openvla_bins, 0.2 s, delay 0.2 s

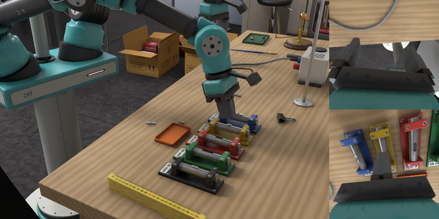R 165 10 931, 26 92 30, -54 40 -74, 0. L 164 -260 1206, 1 88 47, -72 33 -61, 94. Camera 517, -1 -88 -47

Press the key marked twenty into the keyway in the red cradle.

99 121 145 128 141 135 35 128 128 128 128 128 128 255
